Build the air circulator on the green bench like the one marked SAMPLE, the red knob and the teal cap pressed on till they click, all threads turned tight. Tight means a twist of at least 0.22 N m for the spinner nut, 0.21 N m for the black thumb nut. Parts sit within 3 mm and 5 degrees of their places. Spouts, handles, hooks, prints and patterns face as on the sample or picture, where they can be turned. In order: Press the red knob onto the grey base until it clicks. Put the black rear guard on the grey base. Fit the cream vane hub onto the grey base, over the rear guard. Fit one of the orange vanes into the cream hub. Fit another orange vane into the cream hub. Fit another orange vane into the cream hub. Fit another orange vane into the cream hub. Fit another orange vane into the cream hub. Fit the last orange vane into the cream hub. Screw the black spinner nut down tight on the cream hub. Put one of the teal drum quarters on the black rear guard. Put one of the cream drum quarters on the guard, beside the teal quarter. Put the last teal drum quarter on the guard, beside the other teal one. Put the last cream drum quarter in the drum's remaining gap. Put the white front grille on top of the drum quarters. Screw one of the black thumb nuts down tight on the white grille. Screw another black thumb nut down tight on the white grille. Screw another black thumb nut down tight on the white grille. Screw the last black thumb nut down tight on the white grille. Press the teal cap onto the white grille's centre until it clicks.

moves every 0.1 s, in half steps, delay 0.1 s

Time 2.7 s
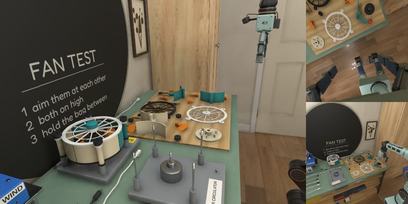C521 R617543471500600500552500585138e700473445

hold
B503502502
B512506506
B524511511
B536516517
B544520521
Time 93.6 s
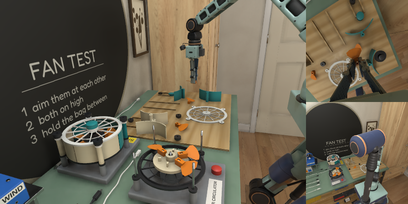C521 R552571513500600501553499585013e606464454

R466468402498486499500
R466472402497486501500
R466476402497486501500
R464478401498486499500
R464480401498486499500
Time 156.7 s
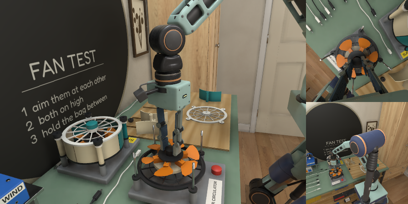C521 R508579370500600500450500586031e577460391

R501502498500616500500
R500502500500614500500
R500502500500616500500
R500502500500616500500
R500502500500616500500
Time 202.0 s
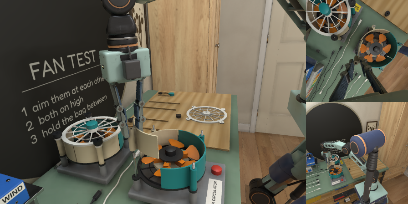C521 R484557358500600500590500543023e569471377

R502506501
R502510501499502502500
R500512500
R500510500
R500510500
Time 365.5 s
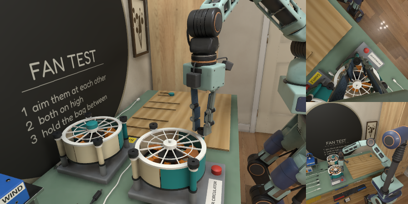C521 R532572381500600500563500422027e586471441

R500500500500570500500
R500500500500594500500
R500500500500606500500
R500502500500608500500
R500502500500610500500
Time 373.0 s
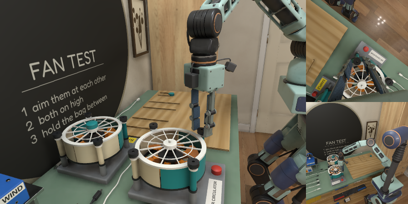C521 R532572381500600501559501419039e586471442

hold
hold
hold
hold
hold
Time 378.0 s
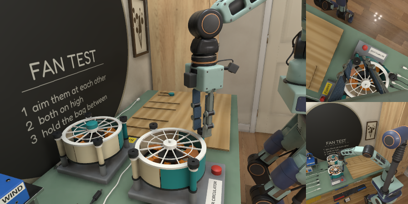C521 R532571381500600499535499406039e612469399

R499464513500498500500
R499466529500496500500
R495476562501492498500
R495486590501486498500
R495494605500484500500e498476538
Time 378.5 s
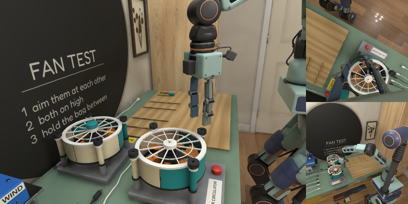C521 R531563391500600500540500408051e612463406

R494498611500484500500
R494502611500484500500
R495506609500484500500
R495508609503484499500
R494508611503484499500
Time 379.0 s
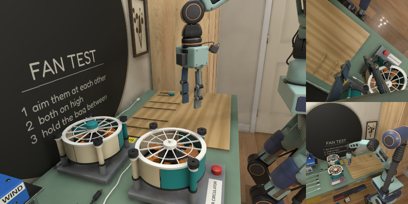C521 R530564424500600499555500416051e610458418

R494510611500484500500
R496512612500484500500
R494512611502484501500
R494514611503484499500
R495514609501484498500
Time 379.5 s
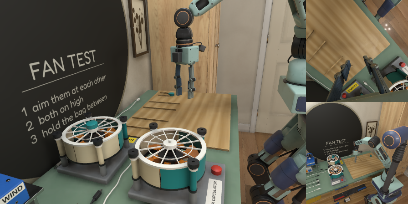C521 R529567452500600499566500425051e603458430

R495516609500484500500
R494516606502484501500
R495516609502484501500
R495518609500484500500
R494518611500484500500
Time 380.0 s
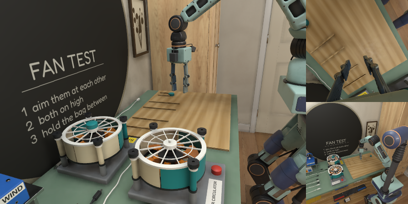C521 R528571482500600500577500436051e594462445

R495520609502484501500
R495520609502484501500
R494520606501486503500e470536557
R494522606499486502500
R494522606502484501500
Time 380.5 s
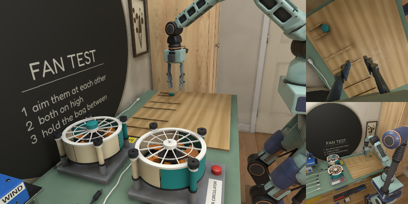C521 R527577512500600500586500448051e586472462

R495524609502484501500
R495526605502484501500
R494530606502484501500
R494534606501486503500
R496536600499486502500
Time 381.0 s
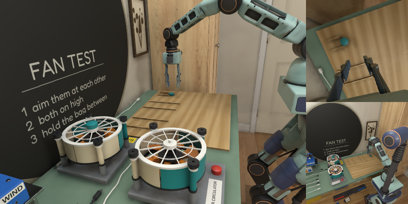C521 R525585544500600500593500464051e581487483

R497540582500488500500
R497540559502492501500
R497532528
R499524509
R498516499
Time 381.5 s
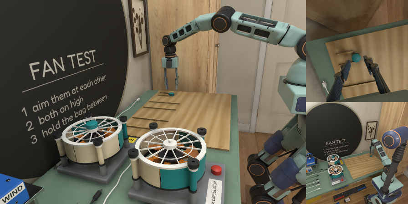C521 R525594558500600500595500470051e581501495

R500510500
hold
hold
R498498499500498500500
hold
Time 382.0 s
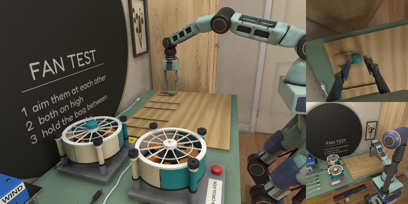C521 R525595558500600500595500470051e580501495

R500500500
R500502500
R499514502
R497524501
R500526500
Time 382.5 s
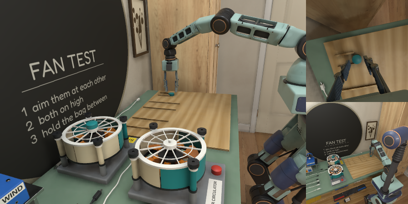C521 R524598558500600500596500470051e580503495

R500522500
R500514500
R500508500
hold
hold
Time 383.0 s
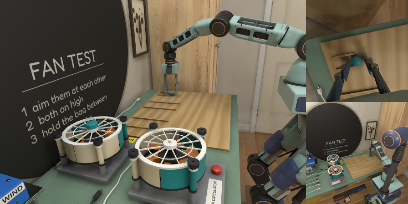C521 R524602558500600500596500470051e580505496

R500500500500500500460
R500500500500500500460
R500500500500500500460
R500500500500500500462
hold
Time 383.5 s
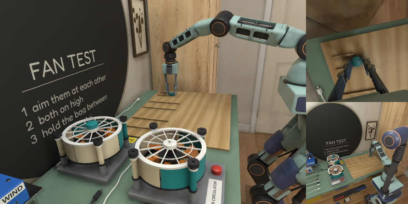C521 R524602558500600500596500470037e580505496

hold
hold
hold
R500486500
R499472497
R498462476
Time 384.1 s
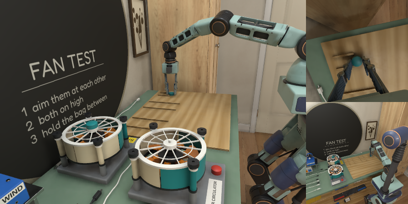C521 R525599558500600500596500470036e580503495

R497460451500498500500
R494460424500496500500
R493462407500496500500
R495468396501496498500
R494472394499496497500
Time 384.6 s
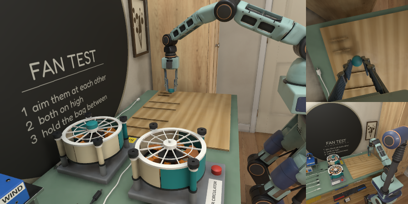C521 R523589537499600501596501473036e581485479

R494474394498496499500
R494474394498496499500e510456429
R495476392498494499500
R493478391
R494480394498496499500
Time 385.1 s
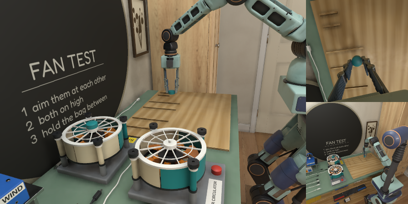C521 R521582507499600500597501477036e584473460

R494480394498496499500
R492480393500496500500
R494480394501494498500
R494482394
R492484393498496499500
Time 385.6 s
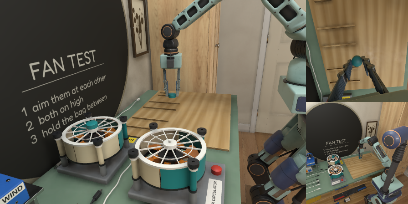C521 R519577477500600501598500481036e590466444

R492482393497494501500
R495482392
R495484392500496500500
R494484394500494500500
R494484394
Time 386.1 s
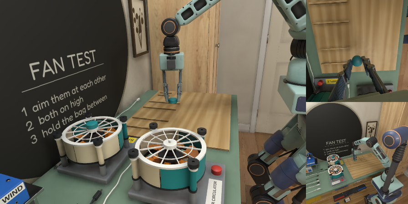C521 R517572447500600500599501486036e595464432

R493484391498496499500
R493486391498494499500
R492486393
R494484394500496500500
R493486391500494500500e505520454
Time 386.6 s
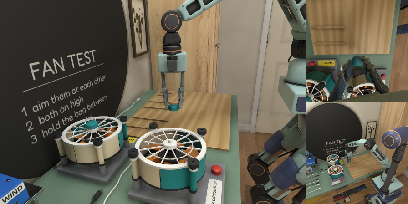C521 R515567414500600500600500491036e597466421

R493486391
R494486394497496501500
R494488398497494501500
R496490406
R496492430500498500500
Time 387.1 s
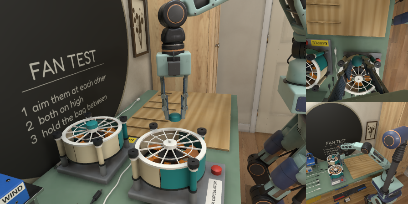C521 R513564388500600500600500495036e596474410

R498494461
R498498485
hold
R500500500
hold
B500501500
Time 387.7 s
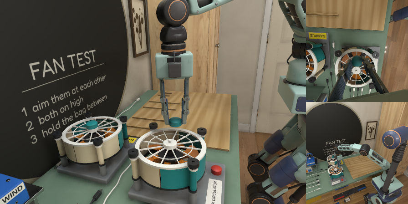C521 R513563383500600500600500495036e595476408

B500505500
B500513500
B500521500
B500526500
B500525500
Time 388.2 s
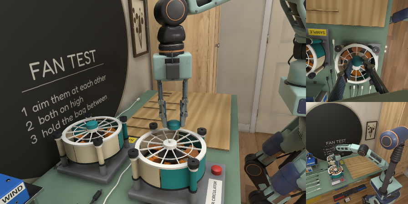C521 R510563376500600500600500495036e592476401

B500522500
B500515500
hold
hold
B500500500
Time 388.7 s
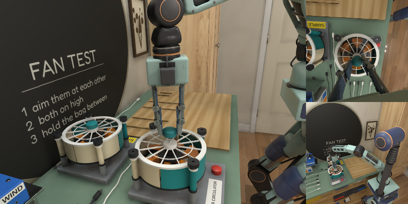C521 R508563369500600500600500495036e590476394

hold
R499502502
R500506504
R501512503
R501512498
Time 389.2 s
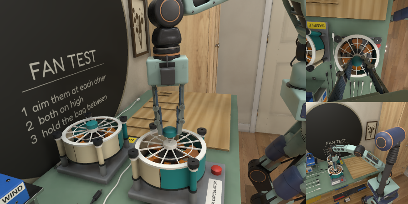C521 R508565370500600500600500495036e590476394

R499506497
R500502500
hold
hold
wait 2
R500506500499498502500
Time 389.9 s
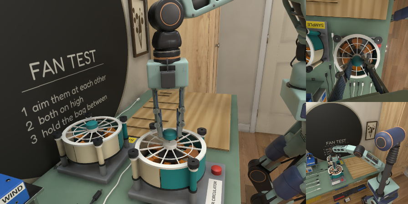C521 R507565370500600500600500495036e589477394

R501512498501498503500
R501512498
R498510499
R499508502
R500508500
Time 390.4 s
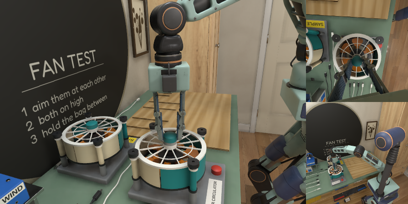C521 R507568369499600500600501496036e590477393

R500508500
R500508500
hold
hold
R500504500
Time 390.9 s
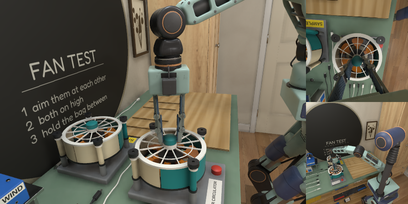C521 R507570369499600500600501496036e589477393

R500508500
R500512500
R500516500
R500520500
R500524500
R500528500
R502528501
hold
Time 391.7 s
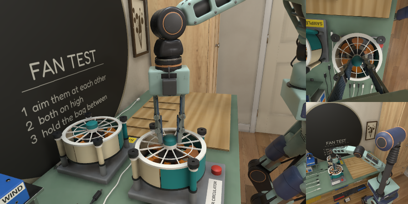C521 R507570369498600500600502496037e589478393

hold
R502522501
R502514501
R502508501
R502502501
R500498500
